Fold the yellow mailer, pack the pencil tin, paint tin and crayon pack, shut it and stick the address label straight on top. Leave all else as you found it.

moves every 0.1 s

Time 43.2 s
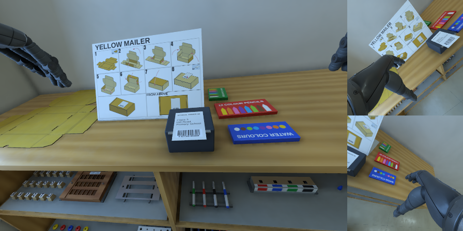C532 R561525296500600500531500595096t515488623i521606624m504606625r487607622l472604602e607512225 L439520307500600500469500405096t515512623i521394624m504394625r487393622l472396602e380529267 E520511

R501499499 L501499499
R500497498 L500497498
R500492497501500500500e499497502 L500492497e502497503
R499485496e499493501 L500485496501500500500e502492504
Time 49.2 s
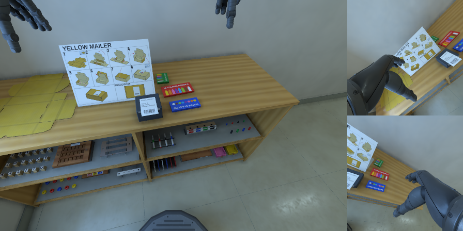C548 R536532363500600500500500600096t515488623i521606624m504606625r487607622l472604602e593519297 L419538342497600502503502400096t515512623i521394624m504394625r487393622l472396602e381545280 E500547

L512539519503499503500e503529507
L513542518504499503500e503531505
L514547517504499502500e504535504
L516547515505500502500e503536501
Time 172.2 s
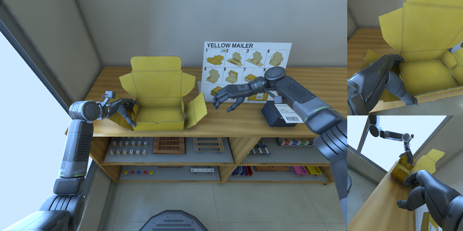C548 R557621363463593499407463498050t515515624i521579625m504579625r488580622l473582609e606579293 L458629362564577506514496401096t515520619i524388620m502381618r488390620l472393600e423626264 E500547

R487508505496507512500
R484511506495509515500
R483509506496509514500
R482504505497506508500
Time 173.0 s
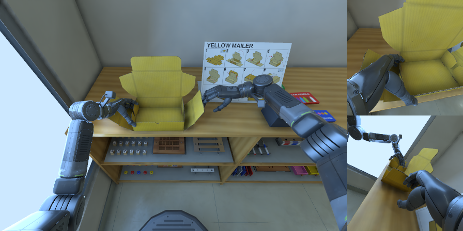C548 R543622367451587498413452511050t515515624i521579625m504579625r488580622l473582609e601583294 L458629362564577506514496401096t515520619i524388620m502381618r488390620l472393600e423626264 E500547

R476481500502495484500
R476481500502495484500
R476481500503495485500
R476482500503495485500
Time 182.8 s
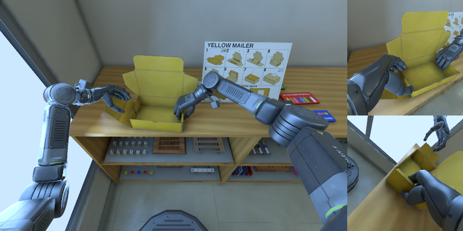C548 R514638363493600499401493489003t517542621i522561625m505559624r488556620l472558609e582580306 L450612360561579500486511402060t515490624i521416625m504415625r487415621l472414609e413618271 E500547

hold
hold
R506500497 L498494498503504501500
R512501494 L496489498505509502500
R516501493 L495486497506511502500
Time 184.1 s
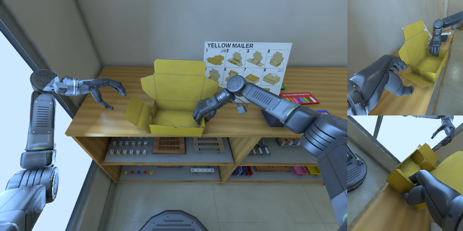C548 R538638357492600500401492487003t516542622i520561625m505558624r489556620l472558609e600580297 L444605358551586496439533428060t515490624i521416625m504415625r487415622l472413609e408610277 E500547

R529503492500499500500 L497503497510517503500
R520505495 L498504497509517503500
R509506498 L498504496509517503500
R503507499 L498504496510518503500
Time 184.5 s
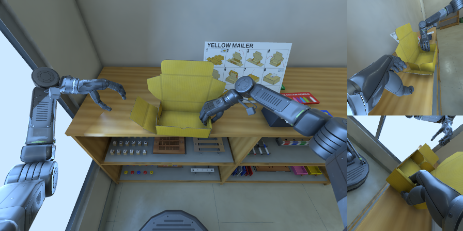C548 R543638356492600500401492486002t516542621i520561625m505559624r489556620l472558609e604579295 L443607357546588495422538450060t515490624i521416625m504415625r487415622l472413609e407607281 E500547

L497504497510518503500
L498504497510517504500
L499504497510517504500
L499504496509517503500
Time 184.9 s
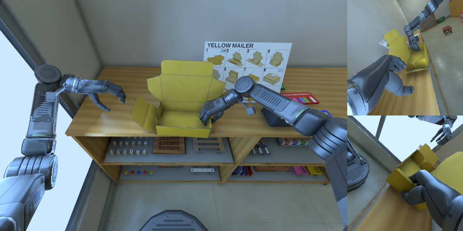C548 R544638356492600500401492486002t516542621i520561625m505559624r489556620l472558609e604579295 L442609356541591498411539476060t515490624i521416625m504415625r487415622l472413609e408603284 E500547

L498505496509517503500
L497509497509515503500e494490504
L496516498508513503500e493493501
L493531498504508502500
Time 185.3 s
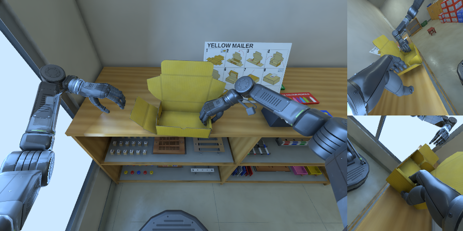C548 R543638356492600500401492486002t516542621i520561625m505558624r489556620l472558609e604579295 L440614355538593500407538499060t515490624i521416625m504415625r487415622l472413609e406600286 E500547

Rt500527486i499473487 L491541499502504501500
L493530499
L498512499500500500500
hold
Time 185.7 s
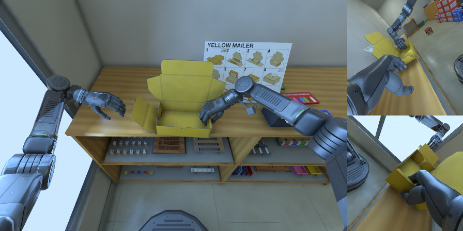C548 R544638356492600500401492487003t517542622i522561625m505558624r489556620l472558609e604579295 L438624354537593500407537501060t515490624i521416625m504415625r487415622l472413609e406602285 E500547

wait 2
L501499500
L502500501499499499500t500495500i500505500m500505500r500505500l500505500
L505501504498498497500
L507503505498497495500t500499500i500501500m500501500
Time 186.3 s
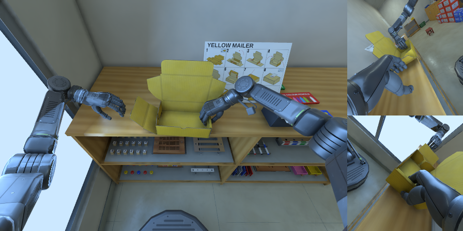C548 R544638356492600500401492487003t517542622i522561625m505558624r489556620l472558609e604579295 L438625355539592499408539499053t515487624i521420625m504419625r487419622l472418609e407602285 E500547

L508503506497496494500t500490499i500505500m500502500
L508504506497496494500t500499500i500501500
L508503506497497494500t500493500i500505500m500503500
L507504505497497494500t500504500i500498500m500501500
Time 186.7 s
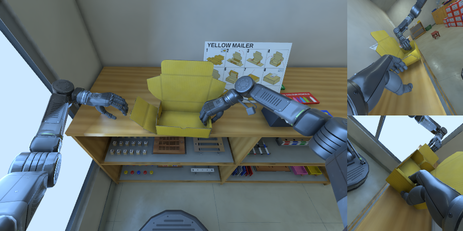C548 R543638356492600500401492487003t517542622i522561625m505558624r489556620l472558609e604579295 L441626357546589498411546493046t515483624i521422625m504421625r487420622l472418609e410602287 E500547

L508504505497497494500i500498500
L508504505497496494500m500499500
L508504506497496494500
L507504506497496494500
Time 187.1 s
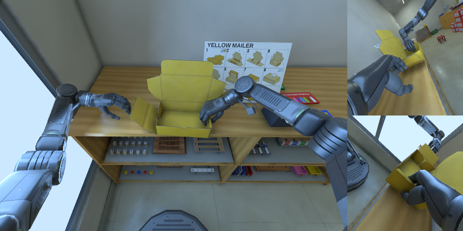C548 R543638356492600500401492487003t517542622i522561625m505558624r489556620l472558609e604579295 L444628360555584496417554486050t515486624i521421625m504421625r487420622l472418609e412603288 E500547

L508503506498497495500
L511498504499499498500
Rt499526486i498472486r500496498 L516491503500502504500
L522484502502504510500
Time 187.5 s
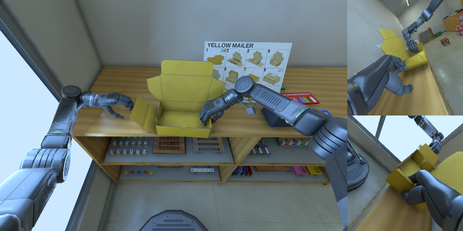C548 R544638356492600500401492487003t516542621i521561625m505558624r489556620l472558609e604579295 L449628362557582495418555484050t515486624i521421625m504421625r487420622l472418609e415603289 E500547

L525480501504506514500
L526478500505507516500
L526477500505508516500
L527477500504508516500
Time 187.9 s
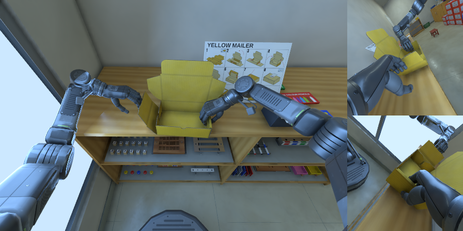C548 R543638356492600500401492486002t516542621i520561625m505558624r488556620l472558609e604579295 L457620362538592496408538495050t515486624i521421625m504421625r487420622l472418609e417600292 E500547

L527477499504508516500
L527480499504507515500
L527484499504505512500
L529489498502504508500
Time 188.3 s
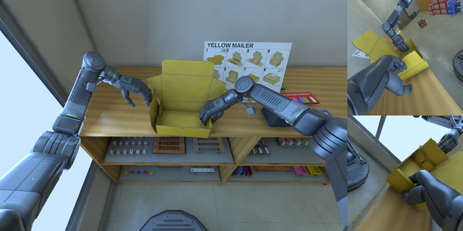C548 R543638355492600500401492486002t516542621i520561625m505558624r488556620l472558609e604579295 L467613362518598499402518505050t515486624i521421625m504421625r487420622l472418609e422595298 E500547

L531495497501502504500
L531500498
L529503498500500499500
L525506498500500495500
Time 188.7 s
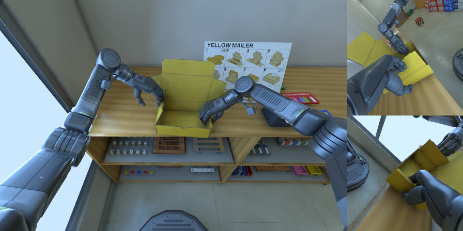C548 R543638355492600500401492486002t516542621i520561625m505558624r488556620l472558609e604579295 L479612362515599499401515507050t515486624i521421625m504421625r487420622l472418609e428595300 E500547

L518511498499500488500
L512515498499500483500
L508517499499500481500
L507516499499500481500
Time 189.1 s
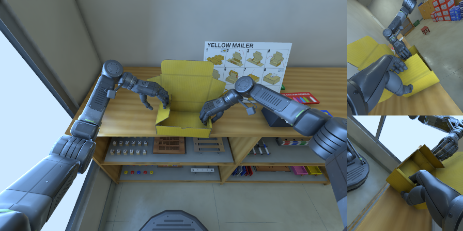C548 R544638356492600500401492486002t516542621i520561625m505558624r488556620l472558609e604579295 L485617361534594498406534507049t515486624i521424625m504421625r487420622l472418609e430601297 E500547

L506516499498500480500i500496500
L505515499499500485500
L505515499500500495500i500496500
L505514499500500504500i500499501m500499501
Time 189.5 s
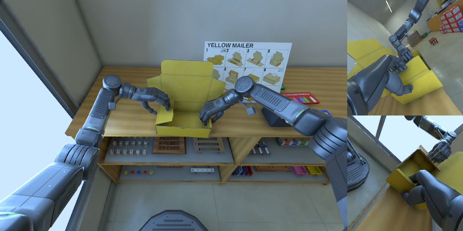C548 R543638356492600500401492486002t516542621i520561625m505558624r488556620l472558609e604579295 L488623361552586497415552507051t515486624i521420625m504421625r487420622l472418609e433606294 E500547

L505515499500500509500i500501500m500499501
L503517500
L500520500500500499500
L498518500500500495500
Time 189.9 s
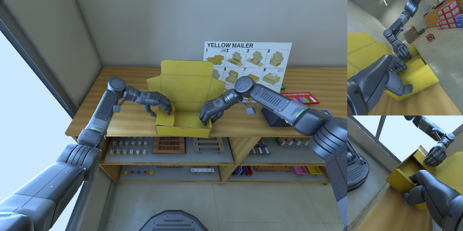C548 R543638356492600500401492486002t516542621i520561625m505558624r488556620l472558609e604579295 L489629361545589497411545507051t515486624i521421625m504420626r487420622l472418609e433606294 E500547

L499510499500500496500
hold
Lm500501500
L500501500
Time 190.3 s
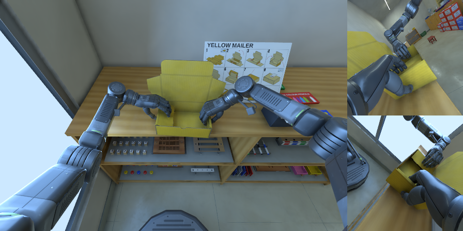C548 R543638356492600500401492486002t516542621i520561625m505558624r488556620l472558609e604579295 L488632361550587496414550507052t515486624i521420625m504419626r487420622l472418609e434607293 E500547

Li500501501
Lm500502500
L500500499500500501500t500497500m500501499r500503500l500504500
L501502497501502506500t500495501i500500499m500501500r500505500l500506500
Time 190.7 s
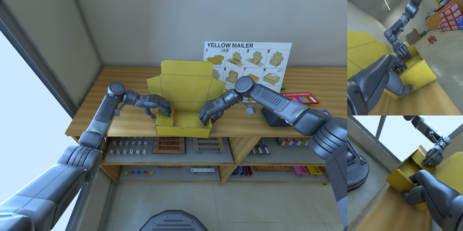C548 R543638356492600500401492486002t516542621i520561625m505558624r488556620l472558609e604579295 L488632361550587496414550507051t515486624i521420626m504420625r487420622l472419609e434607293 E500547

L501504495501503512500t500493499i500505499m500502499r500505500l500504500
L501505494502505515500t501494499m500503499r500501500
L500506493502505516500t502494500i500506500m500504500r500501500l500501500
L500506492502505515500t502496500i500505500r500502500l500502500
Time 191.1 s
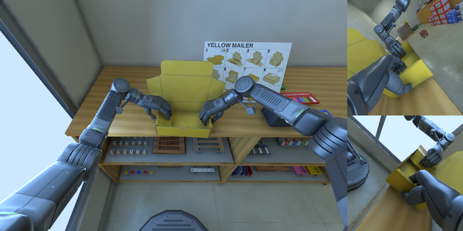C548 R543638356492600500401492486002t516542621i520561625m505558624r488556620l472558609e604579295 L488634359534594497407534513044t515481624i521422625m504422625r487424622l472424609e433606294 E500547

L500506493501504514500t501496500i500505500m500503500r500501500
L499504495501503511500t501496500i500506500m500504500r500501500l500503500
L499501498501501509500t500496500m500503500r500501500
L498500499501501507500t500496499i500505499m500502500l500503500
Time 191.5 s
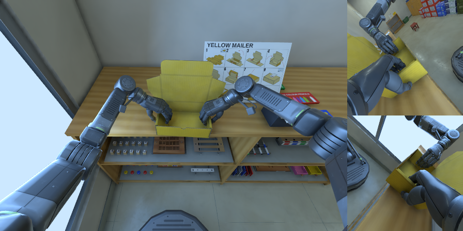C548 R543638356492600500401492486002t516542621i520561625m505558624r488556620l472558609e604579295 L487636357518598497403518517036t516477624i521426625m504426625r487425622l472427609e433605295 E500547

L497500500501500506500t500494499i500506499m500503500r500501500l500503500
L496501500501500506500t500493498i500506499r500502500
L496500499501500506500t500493499i500506499m500503499l501502500
L497500499501500504500t500494499i500507499m500504499l501502500
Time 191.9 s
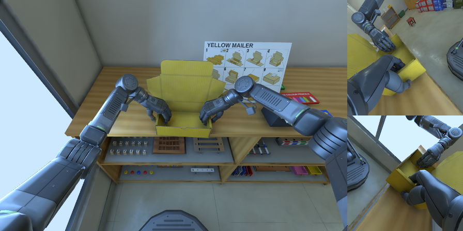C548 R543638356492600500401492486002t516542621i520561625m505558624r488556620l472558609e604579295 L486637357510599498402510517028t516471623i521428625m504428625r487427622l472430609e433604295 E500547

L498500500501500503500t500494499i500508499r500502500l500502500
L498500500t501494499i500508499m500504500l500502500
L497500500t501493498i500510498r500502499l500502500
Lt501492498i500511498m500505499r500502499l500502500
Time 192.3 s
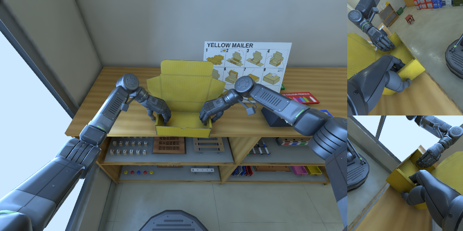C548 R543638356492600500401492486002t516542621i520561625m505558624r488556620l472558609e603579295 L485637357507600499402507517023t516467623i521429625m504430625r487429622l472432609e432603295 E500547

L496501500t501491498i500512498m500506499l500502500
Lt501490497i500512497
L495501499t501488496i500513497m500506498r500501500l500502500
Lt501488496i500514497m500507498
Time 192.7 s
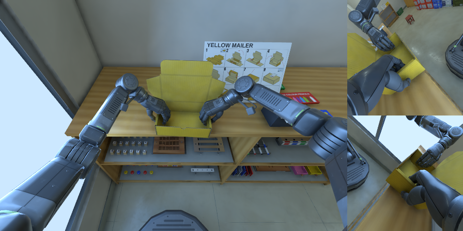C548 R543638356491600500401491486002t516542621i520561625m505558624r488556620l472558609e603579295 L485637357507600499402507517020t516466622i521430625m504431625r487431621l472434609e432604295 E500547

L495502500t501487496r500501500
L495503500t501486495i499516496r500501500
L496504500t501486495m501508498r500501500
L496505500500500501500t501485494i499517495m501509497r500501500
Rt501526486i499472485 L496506500t502484494i500518495r500502500
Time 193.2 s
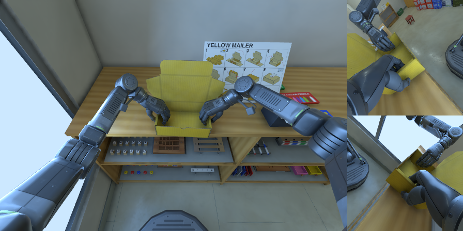C548 R543638356491600500401491486002t516542621i520561625m505558624r488556620l472558609e603580295 L484637357508600499402508518019t516465622i520430625m504431625r488432621l472435609e432604295 E500547

L495507500t502483493
L495508500t502482493i500519495m500509497r500502500
Lt501481492m500510497r500502500
Lt501480492i499520494
hold
Lt502478491i500521494m501511497r500503499
hold
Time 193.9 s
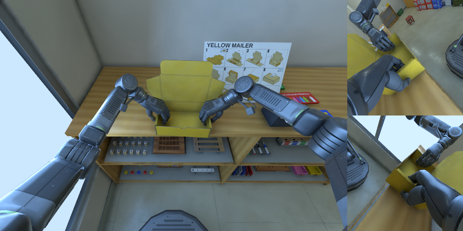C548 R543638356491600500401491487002t516542621i522561625m505558624r488556620l472558609e603580295 L484637358508600499402508518019t516465622i521430625m504432625r487434621l472435609e432604296 E500547

Lt502476489i500522493m500511496
hold
Lt502475488i499523492m500512496
L495508500
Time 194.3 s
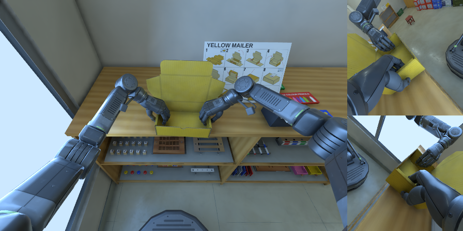C548 R543638356491600500401491487002t516542621i522561625m505558624r488556620l472558609e603580295 L484637358508600499402508518018t516464622i521430625m504432625r487434621l472435609e432604296 E500547

L495509500t502473487i499524492r501503499
hold
Lt502472486i499525491m501513495
Lt503471485i499526491
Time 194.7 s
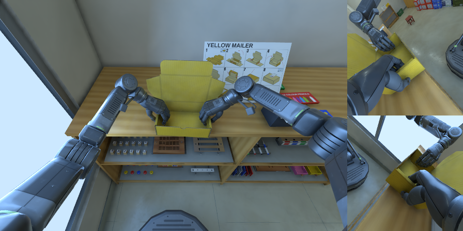C548 R543638356491600500401491487003t516542621i522561625m505558624r488556620l472558609e603580295 L484637358508600499402508518016t516463622i521431625m504433624r488434620l472435609e432604296 E500547

hold
Lt503471485r500503500
L496508499
Lt503471485i498524492m500510498r500502500l500501500
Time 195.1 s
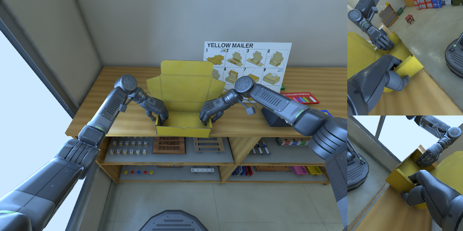C548 R543638356492600500401492487003t516542621i522560625m505558624r488556620l472558609e604579295 L483638358507600499402507517003t516457619i521438623m505439622r488438620l472435609e432604295 E500547

R502506498 Lm500508498r500503500l500503500
Lt503475487i499522491m500509498l500503500
Lt504474487i500523491m500510497r500502500l500503500
Lt504473486i499524490m500511496r500503499l500503500
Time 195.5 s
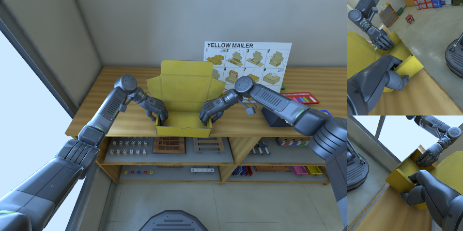C548 R543638356492600500401492487003t516542621i522560625m505558624r488556620l472558609e604579295 L483638358507600500402507517003t517457620i525439625m505440623r488440620l472439609e432604295 E500547

hold
R502505498 L499505498
R502498498 L499498498
R502489498 L499489497
R501480497500499499500 L498480497
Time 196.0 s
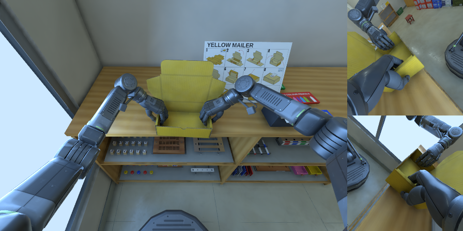C548 R543637355492600499401492487003t517542622i522560625m505558624r488556620l472558609e604579294 L483637357507600499402507517003t518457621i526439625m505440624r488441620l472441609e431603295 E500547

R499472497 L496473495t501472485i494525489m500511495r500502500
R496468494500498500500t501527486i497472485m499490495r500495498 L494469491500499500500
R494465492500498500500 L492465488500498500500
R493463492500497500500e504482502 L490463486500497500500t501473484m501512494r500503499
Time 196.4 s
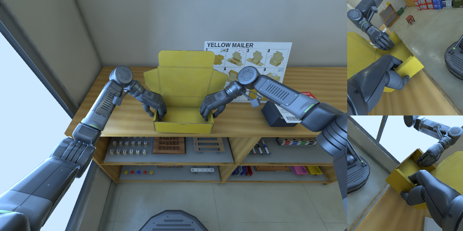C548 R542626353492600499401492485003t517541622i522560625m504558624r488555620l472558609e606575294 L482626354506600499401507516003t517457621i523439625m504440624r488441621l472441609e428602295 E500547

R492462492500497500500 L490463486500497500500
R492462492500497500500 L490464486500497500500e483491501
R493465491 L491466487e478486503
R496476494 L494477491500499500500e484488502
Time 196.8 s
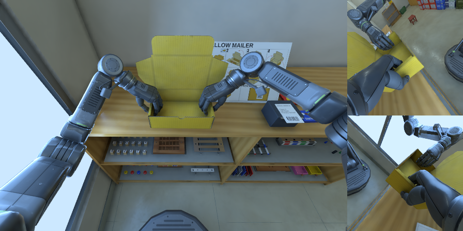C548 R539613351493600499402492481003t516541622i522560625m504558624r488555620l472558609e607568295 L479613350506600500401506512003t517457621i522439625m505440624r488441621l472441609e422599295 E500547

R499489497500499500500 L496489495
L498497498
Lt501474485m500513493r501504499
hold
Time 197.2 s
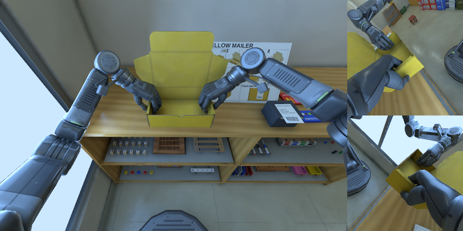C548 R538610350493600499402492480003t516541622i522560625m504558624r488555620l472558609e607567295 L478610348507600499401507512003t517457621i522438625m505440624r488441621l472441609e420598295 E500547

B500499500
B501496500
B501492500
B502487500
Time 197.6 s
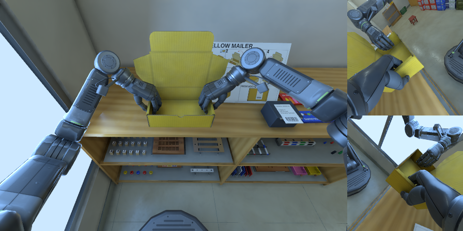C548 R538609350493600498402493480003t516541622i522560625m504558624r488555620l472558609e608567295 L478610348507600499401507512003t517457621i522439625m504440624r488441621l472441609e421598295 E500547

B503482500
B504477500
Lt501475486i497525488m500514492 B504473500
B505470500
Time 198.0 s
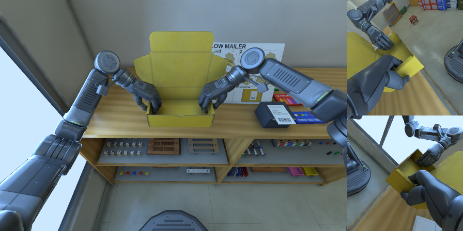C548 R538610350493600498402492480003t516541622i522560625m504558624r488555620l472558609e608567295 L478610348507600499401507512003t517457621i523439625m504440624r488441621l472441609e420598295 E500547

B505465500
B506462501
B507458501
B507454500
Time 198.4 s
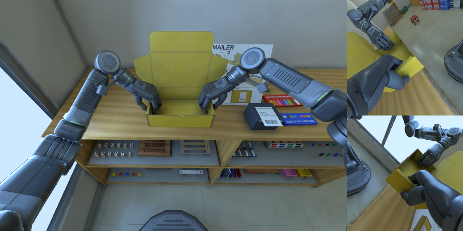C548 R538609350493600499402493480003t516541622i522560625m504558624r488555620l472558609e608567295 L478610348507600499401507512003t517457621i524439625m503441623r488441621l472441609e421598295 E500547

Rt500527486i498471485m501490495r501495497 B507451500
B508448500
Lt500475487i496526488m502514492 B509444500
B509442500
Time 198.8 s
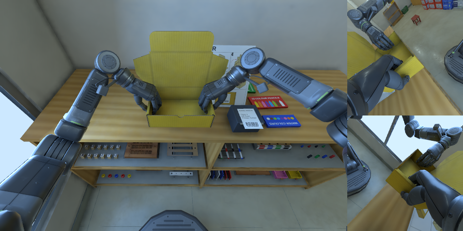C548 R538610350493600498402492480003t516542622i521560625m504558624r488555619l472558609e608567295 L478610348507600499401507512003t517458621i523439625m503440623r488441621l472441609e420598295 E500547

B510439500
Li498524489r500504499 B510438500
B510435500
B510434501
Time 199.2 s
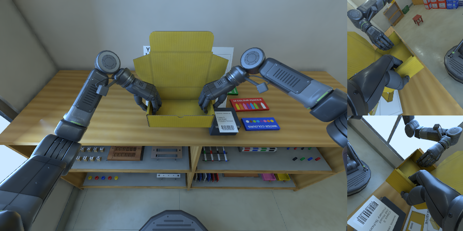C548 R538610350493600498402492480003t516542622i520560625m504558624r488555619l472558609e608567295 L478610348507600499401507512003t517458621i524439625m504441623r488442621l472441609e421598295 E500547

Li496525487r501504498 B510434501
Ri499472485r500496498 B511432500
B511430500
B511430500
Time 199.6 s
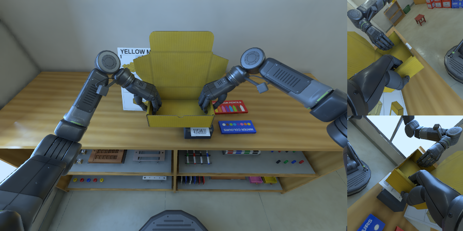C548 R538609350493600498402493480003t516542622i521561625m504558624r488555619l472558609e612567296 L478610348507600500401507512003t517458621i522440625m505441623r489442620l472441609e425598296 E500547

Li498524489r500503499 B511431500
B511432500
B511431501
Li503520492 B510433501
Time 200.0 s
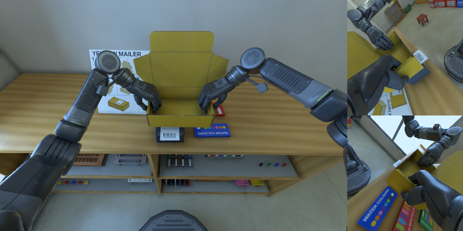C548 R538610350492600498402492480003t516542622i521561625m504558624r488555619l472558609e611567296 L478610348506600499401506512003t515458621i516440624m504441623r488442621l472441609e424598295 E500547

B510432500
B510433500
Li500523490r500504498 B510435500
B510439500
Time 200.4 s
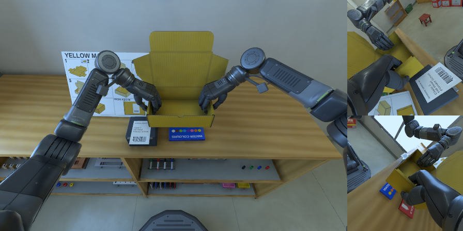C548 R538610350492600498402492480003t516542622i521561625m504558624r488555619l472558609e607567295 L478610348506600499401506512003t516458621i520439625m505441623r488442621l472441609e420598295 E500547

B510441500
Li502521491 B509442500
B508445500
B508447500
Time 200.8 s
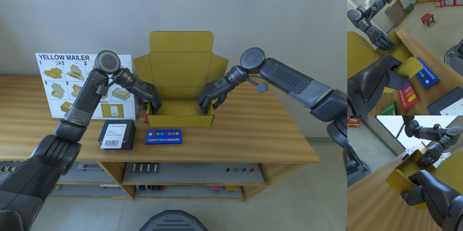C548 R538610350493600498402492480003t516542622i521561625m504558624r488555619l472558609e608567295 L478610348506600499401506512003t515458621i519440625m504441623r488442620l472441609e420598295 E500547

B508452501
B507456501
B507458500
B506461500
